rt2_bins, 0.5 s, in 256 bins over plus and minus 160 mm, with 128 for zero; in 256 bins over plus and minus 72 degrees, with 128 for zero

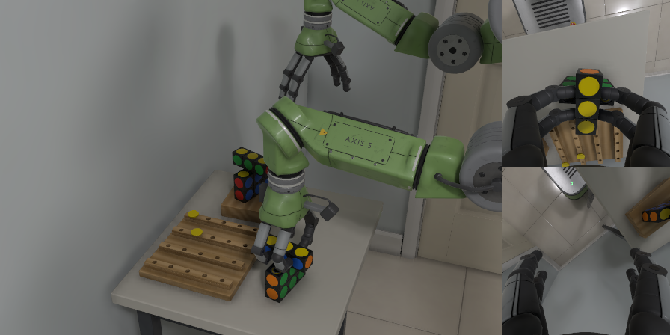R 461 -260 966, 0 0 -100, 65 76 0, 126, tips 18 -74 147, 18 74 147, -18 74 147, -18 -74 147. L 392 172 845, -1 0 -100, 22 98 0, 27, tips 18 23 129, 18 -20 129, -18 -21 129, -18 22 129. Base. Camera 156 949 1518, 31 -80 -52, -94 -35 -2

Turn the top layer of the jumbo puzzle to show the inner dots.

0 128 128 128 128 128 128 0 128 128 128 128 128 128 128 128 128 128 128 128 127 128 148 128 128 128 171 128 133 129 128 122 129 128 122 129 128 134 129 128 128 128
